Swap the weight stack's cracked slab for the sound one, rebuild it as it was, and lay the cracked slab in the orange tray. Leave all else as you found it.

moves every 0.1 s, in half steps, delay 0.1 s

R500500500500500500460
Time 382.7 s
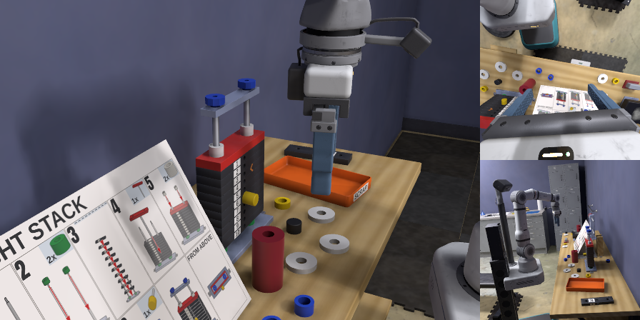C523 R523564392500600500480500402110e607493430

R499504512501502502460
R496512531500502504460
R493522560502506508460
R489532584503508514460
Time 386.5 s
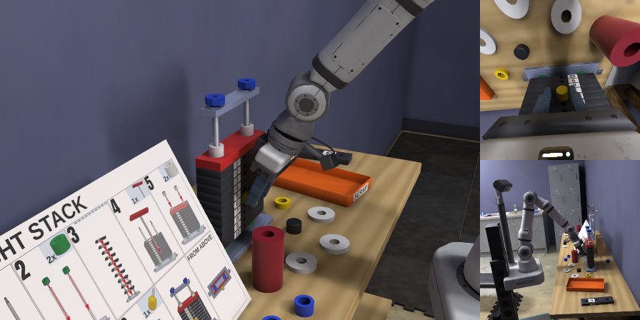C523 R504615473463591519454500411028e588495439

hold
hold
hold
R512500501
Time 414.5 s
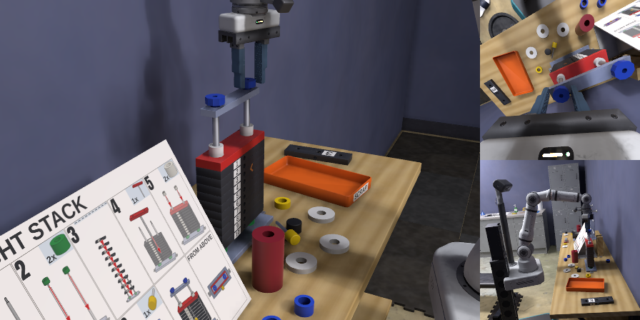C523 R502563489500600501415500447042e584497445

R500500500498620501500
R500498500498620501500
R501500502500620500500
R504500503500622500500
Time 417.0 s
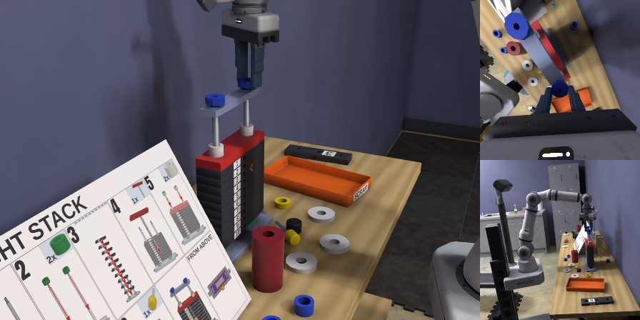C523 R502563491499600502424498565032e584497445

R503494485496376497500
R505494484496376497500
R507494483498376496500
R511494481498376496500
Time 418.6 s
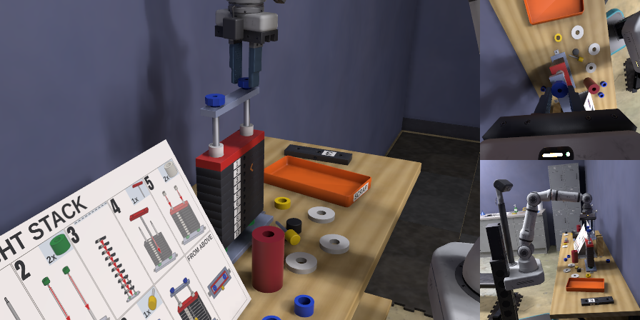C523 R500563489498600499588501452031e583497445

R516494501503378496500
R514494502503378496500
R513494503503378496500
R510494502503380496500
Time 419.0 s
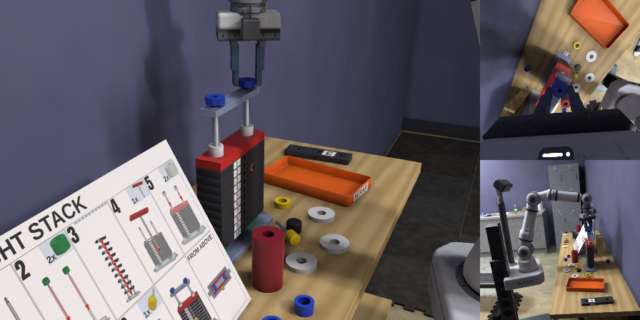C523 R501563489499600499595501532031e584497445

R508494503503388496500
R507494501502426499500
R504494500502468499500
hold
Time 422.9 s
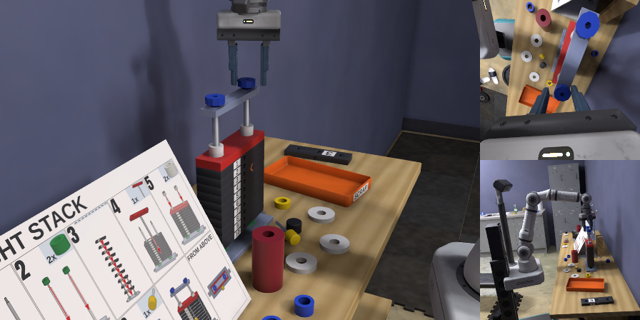C523 R501563489500600500404500528043e583497445

R504500500500620500500
R504500500500622500500
R504500498500622500500
R502500499500622500500
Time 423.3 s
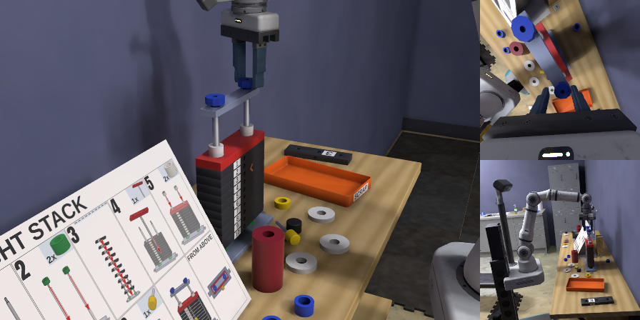C523 R502563489500600500456500590043e583497445

R502500499501618502500
R502500499501610502500
R502500499500572500500
hold
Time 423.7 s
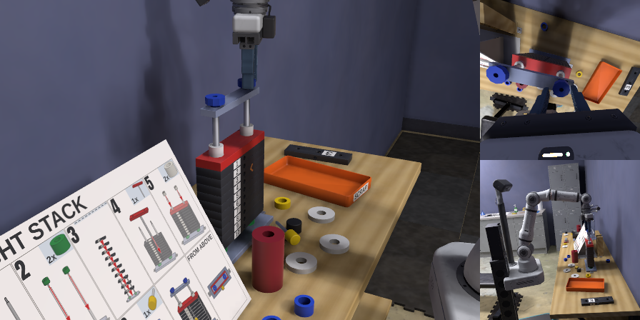C523 R502563489500600500525500597042e584497445

R498500501500506500500
hold
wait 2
R503500501500498500460
R502500499500496500460
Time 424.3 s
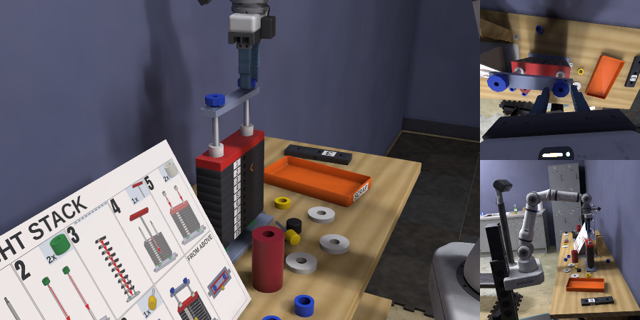C523 R502563489500600500527500596042e584497445

R500498500500494500460
R500498500500490500463
R498498496500472500500
R498498496500448500500
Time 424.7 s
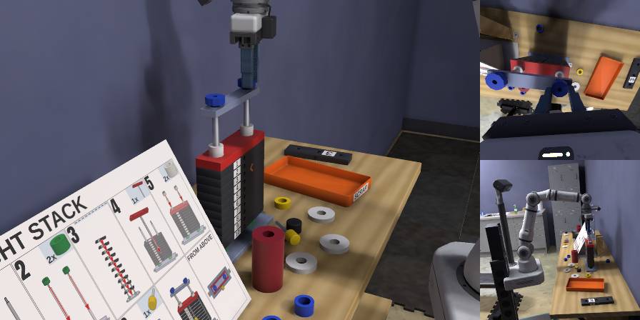C523 R502563490500600501524500597032e584497445

R498498496500416500500
R497498495499392498500
R498498492499380498500
R499496489499378498500
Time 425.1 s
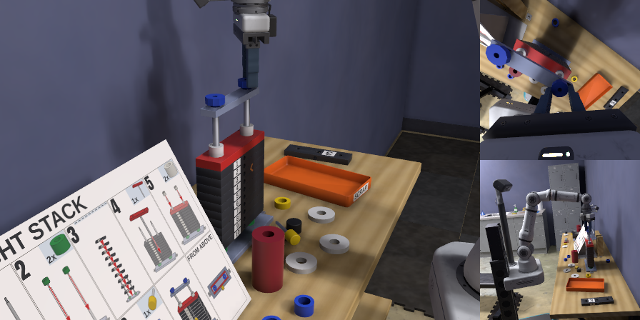C523 R502563490500600501474499596031e584497445

R500496487497376499500
R501494484497376499500
R503494483496376497500
R504494482496376497500
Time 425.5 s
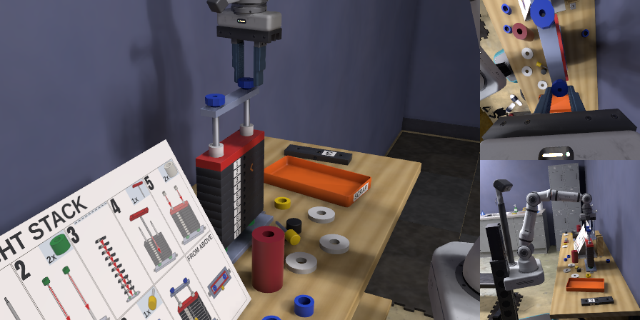C523 R501563491499600502411499546031e584497445

R508494480496376497500
R510494479496376497500
R512494480497376495500
R515494481497376495500
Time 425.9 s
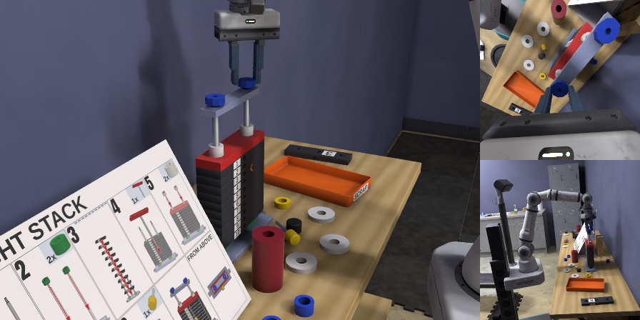C523 R500563491498600502411499455031e584497445

R518494482496378493500
R520494486498378492500
R520494487498378492500
R521494489499378494500
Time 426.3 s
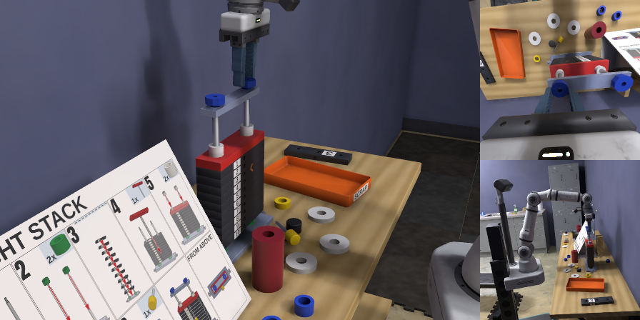C523 R499563490497600501474500404031e584497445

R522494491501378493500
R521494494501378493500
R522494495501378493500
R521494498502378495500
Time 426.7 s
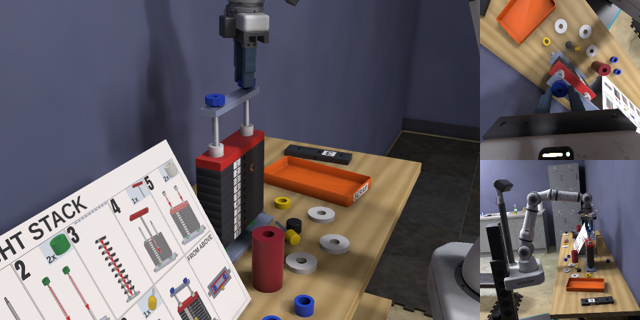C523 R499563489498600500554501416031e583497445

R520494499502378495500
R519494502503382496500
R517494503503400496500
R515494503503424496500
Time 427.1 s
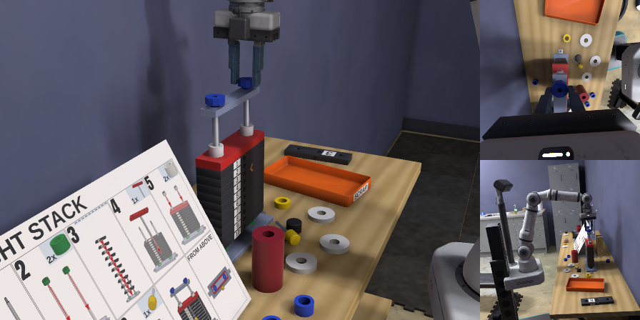C523 R500563489498600499596501472031e584497445

R513494503503458496500
hold
R511494503503496496500
hold
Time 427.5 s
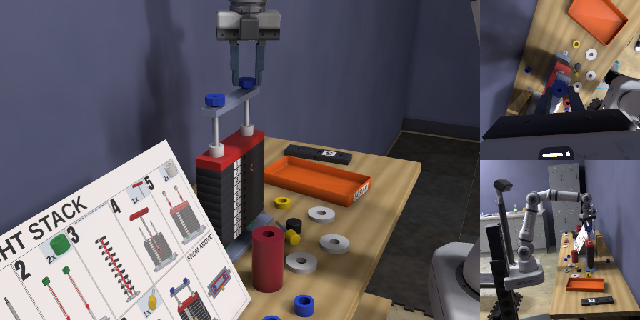C523 R501563489499600499600501507031e584497445

hold
hold
R504498500500500500500
hold
hold
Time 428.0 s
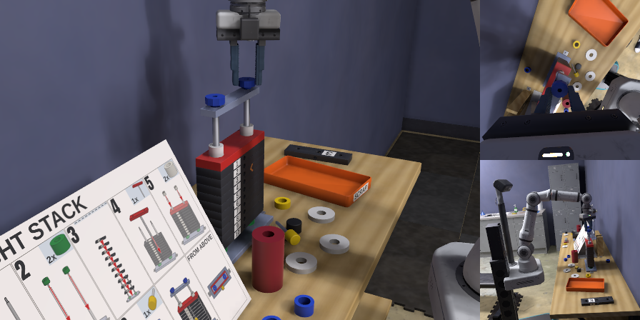C523 R501563489499600499600501508031e583497445

hold
R502498499
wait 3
R505496502502502499511
R511496503503504496500
R511494503503506496500
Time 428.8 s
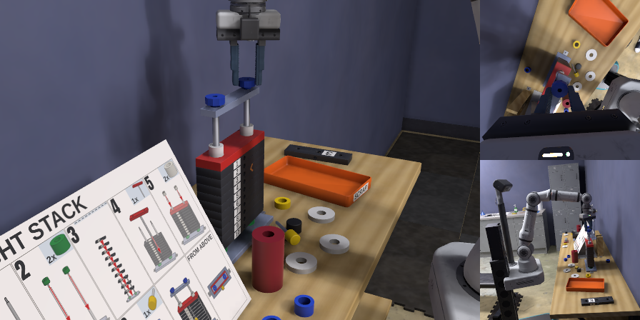C523 R501563489499600499600501507031e583497445

R508496503502512499500
R500498500500530500500
R500500500500552500500
R501500502500582500500
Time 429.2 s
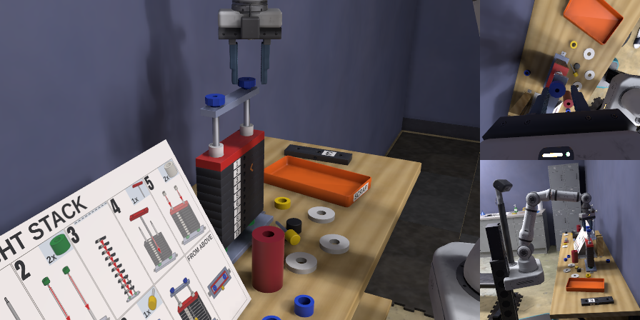C523 R502562489500600500600500493043e584497445

R503500501500606500500
R503500501500620500500
R503500501500622500500
R504500500500622500500
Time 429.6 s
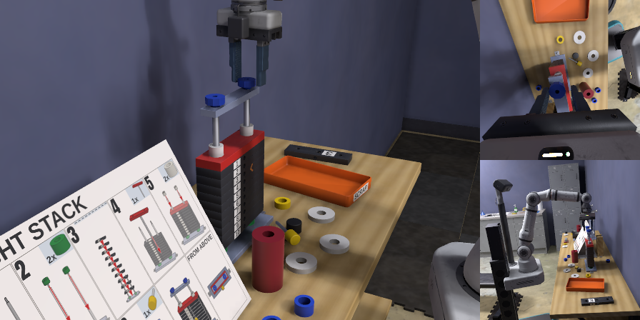C523 R502562489500600500570500429043e584497445

R502500499500622500500
R502500499500622500500
R500500500500622500500
R500500500500620500500
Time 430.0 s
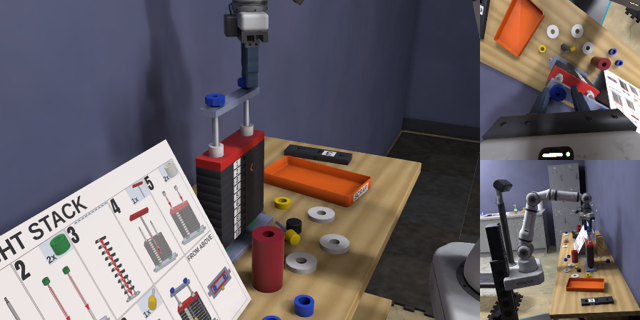C523 R502562489500600500505500400042e584497445

R500500500501620502500
R500500500501620502500
R500500500501622502500
R500500500498622501500
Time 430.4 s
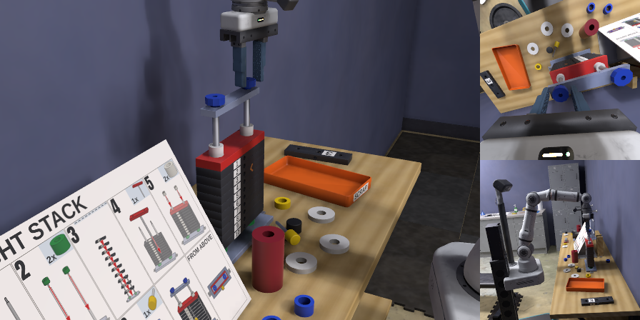C523 R502563489500600501423500437042e584497445

R500500500498622501500
R500500500500620500500
R501500502500620500500
R503500501501622502500
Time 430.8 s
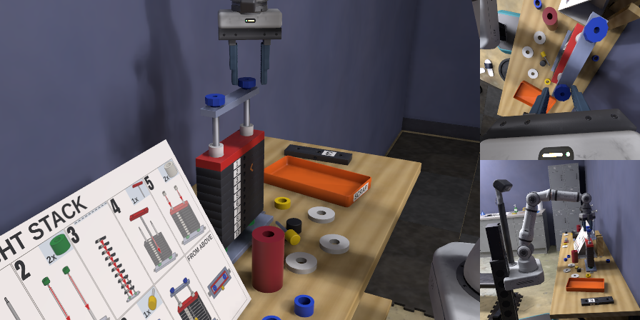C523 R502563489500600500401500515043e583497445

R504500503501622502500
R504500500500622500500
R504500500500622500500
R504500500500622500500
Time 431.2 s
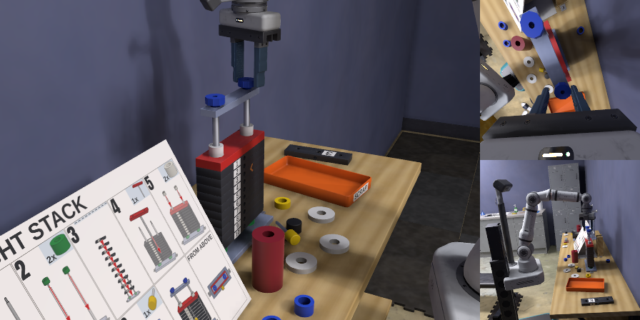C523 R502563489499600500445500583043e584497445

R502500499500616500500
R500500500500598500500
R500500500500574500500
R500500500500542500500
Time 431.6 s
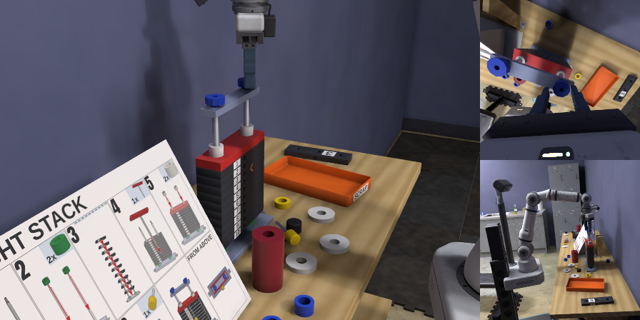C523 R502563489500600500509500600042e584497445

R500498500500518500500
hold
R500500500
hold
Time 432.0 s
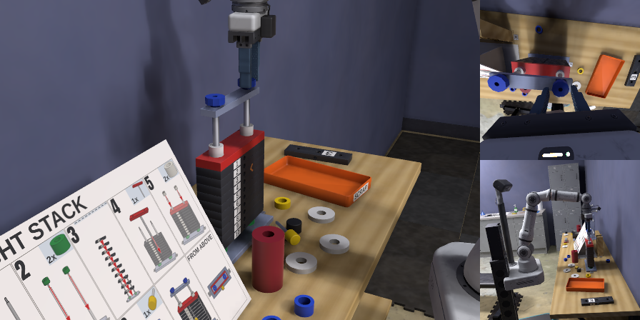C523 R502563489500600500528500596042e584497445

R500500500500498500460
R500500500500498500460
R500500500500496500460
R500500500500494500460
R500498496500468500500
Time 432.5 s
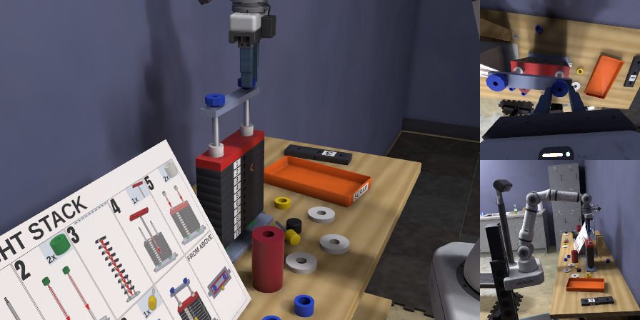C523 R502563490500600500526500597032e584497445

R500498496500428500500
R500498496500396500500
R499498494499382498500
R500498491499378498500
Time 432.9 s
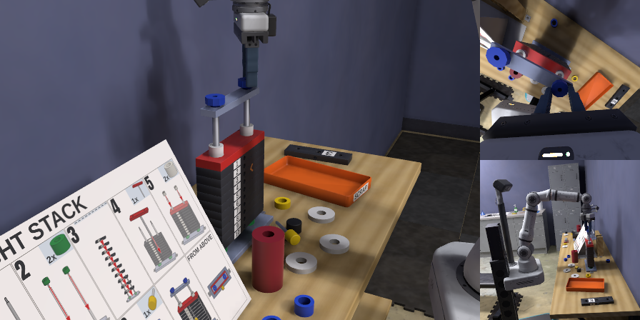C523 R502563490500600501477499597031e584497445

R499496489499376498500
R500496487497376499500
R502494486497376499500
R504494482496376497500
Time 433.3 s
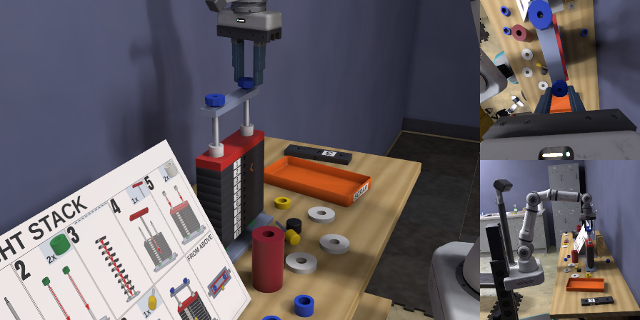C523 R501563491499600502408499539031e584497445

R506494481496376497500
R509494482496376497500
R511494481495376496500
R513494482497376495500
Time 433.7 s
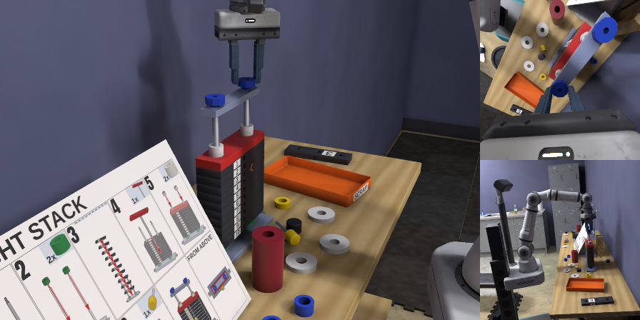C523 R500563491498600502406499467031e584497445

R516494483497378495500
R517494485499378494500
R520494486498378492500
R520494487498376492500
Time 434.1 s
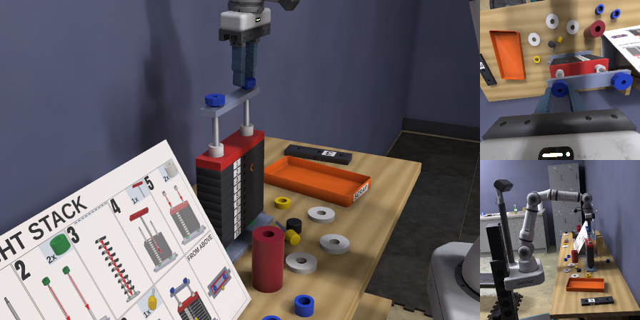C523 R499563490497600501471500404031e584497445

R521494489499376494500
R520494492501378493500
R521494494501378493500
R521494496502378495500
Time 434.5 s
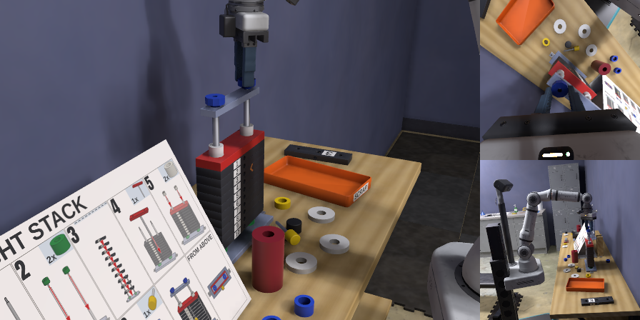C523 R499563489498600500552501414031e583497445

R520494499502378495500
R518494500502378495500
R516494501503378496500
R514494502503378496500
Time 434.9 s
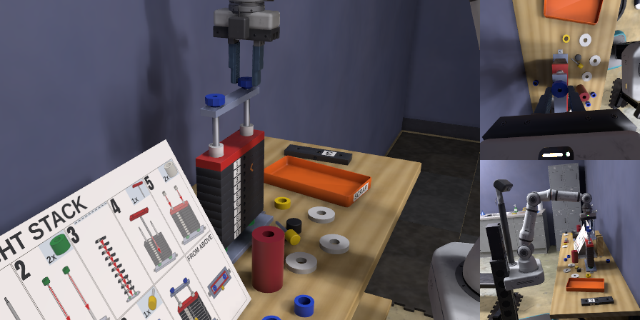C523 R500563489498600499598501481031e583497445

R513494503503378496500
R511494503503378496500
R510494502503380496500
R507494501504406498500
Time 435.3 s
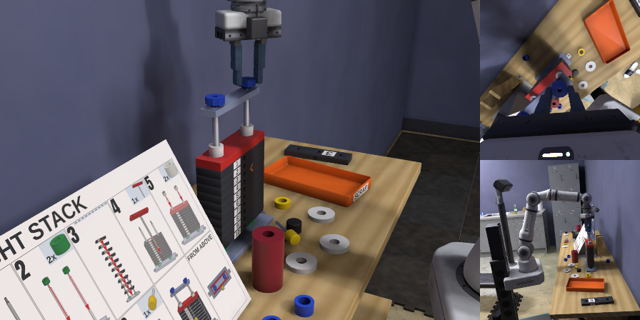C523 R501563489499600499580501559031e584497445

R505494502502448499500
R504494500
hold
hold
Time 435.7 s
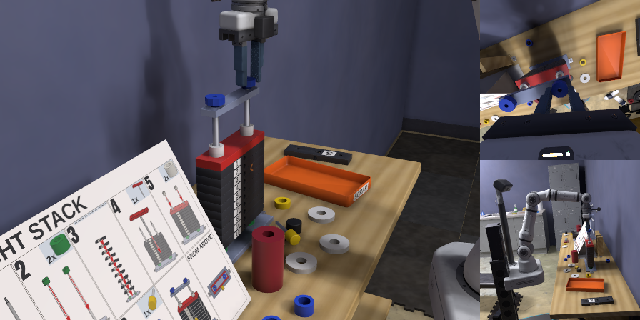C523 R501563489499600500565501576031e584497445

R502498499500500500500
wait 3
R502496499500502500511
R504494500501502497500
R504494500501504497500
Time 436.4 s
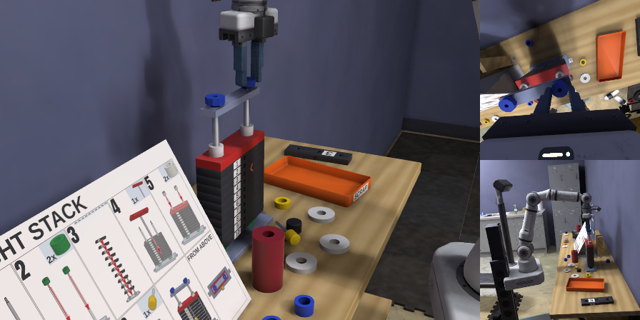C523 R502562489500600500566500575042e584497445

R500500500500514500500
R500502500500550500500
R500500500500588500500
R500500500500612500500
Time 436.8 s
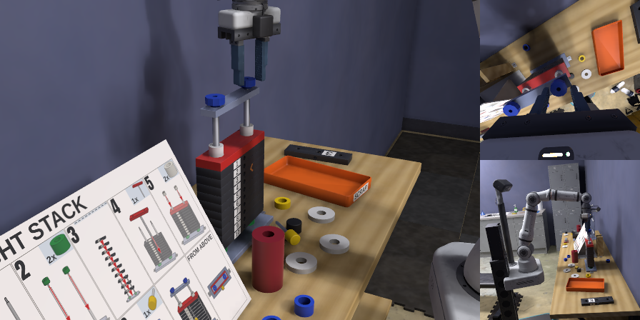C523 R502562489500600500581500559042e584497445

R500500500501620502500
R500500500501622502500
R500500500500622500500
R503500501500622500500
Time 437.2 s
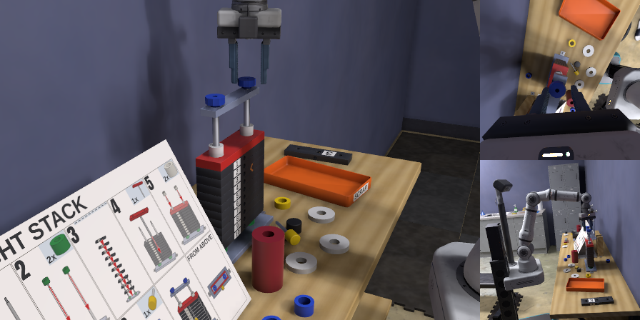C523 R502562489500600500596500471043e584497445

R503500501500622500500
R503500501500620500500
R504500500500620500500
R504500500500622500500
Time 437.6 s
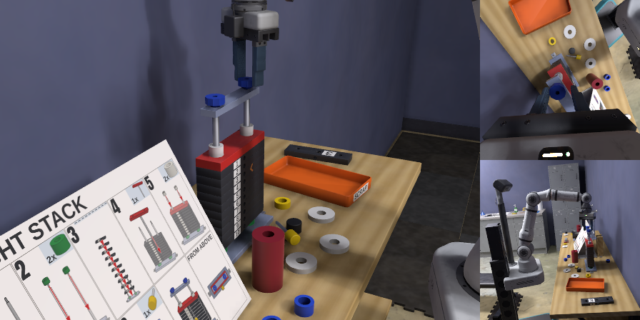C523 R502562489500600500544500410042e584497445

R502498499500622500500
R500498500500620500500
R500500500500620500500
R500502500501622502500
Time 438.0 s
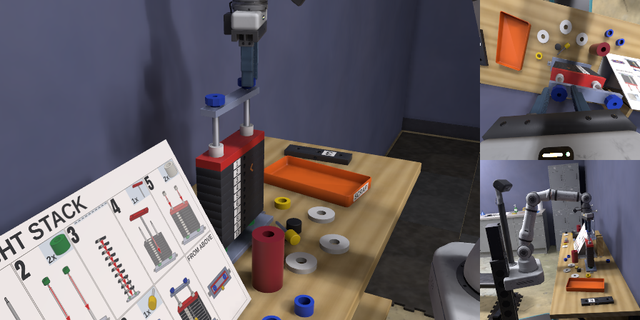C523 R502562489500600500463500407042e584497445

R500500500501622502500
R500500500501622502500
R500500500498620501500
R500500500498620501500
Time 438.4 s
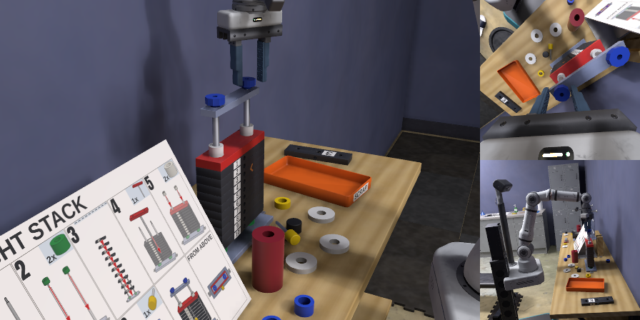C523 R502562489500600500406500466042e584497445

R500500500500620500500
R501500502500622500500
R503500501501622502500
R504500503501622502500
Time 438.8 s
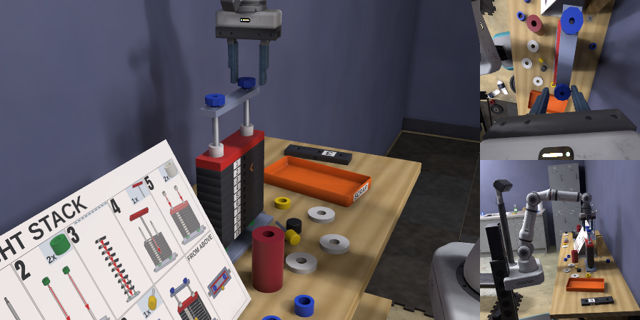C523 R501562489500600500411500546043e584497445

R504500500500622500500
R504500498500622500500
R504500498500620500500
R502500499500618500500
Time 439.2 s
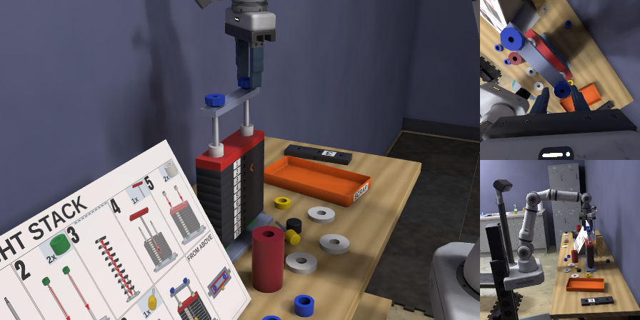C523 R502563489500600501475499597043e584497445

R502500499500610500500
R500500500500574500500
hold
hold
